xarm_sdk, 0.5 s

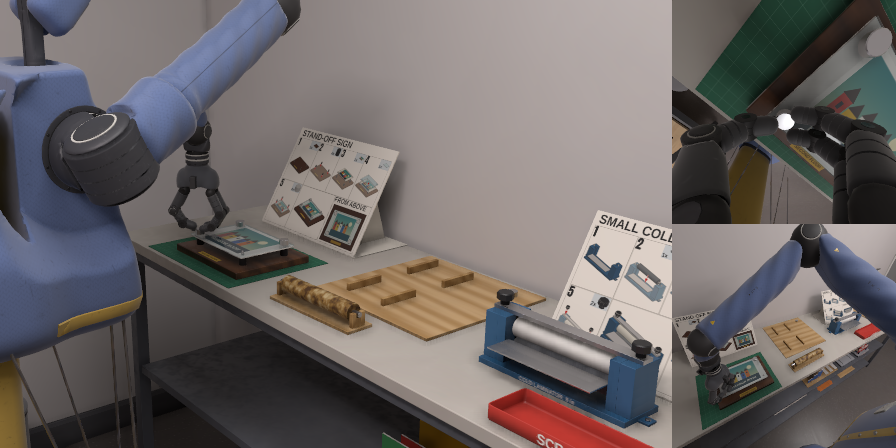R 602 300 60, 0 0 -100, 63 -77 0, 11, tips 0 -18 158, 15 17 160, -15 14 161. Camera -678 -1639 766, 64 71 -29, 74 -67 1
arm.set_servo_cartesian([602.2, 299.9, 59.8, -179.9, 0.2, 39.3])
arm.set_gripper_position(63)
arm.move_thumb(0.0, -18.3, 158.3)
arm.move_index(15.2, 16.9, 160.5)
arm.move_middle(-15.2, 14.2, 160.8)

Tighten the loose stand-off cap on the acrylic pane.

arm.set_servo_cartesian([603.7, 302.0, 58.6, -179.9, 0.3, -21.2])
arm.set_gripper_position(0)
arm.move_thumb(0.0, -5.0, 150.4)
arm.move_index(15.2, 3.9, 153.5)
arm.move_middle(-15.2, 2.3, 153.8)
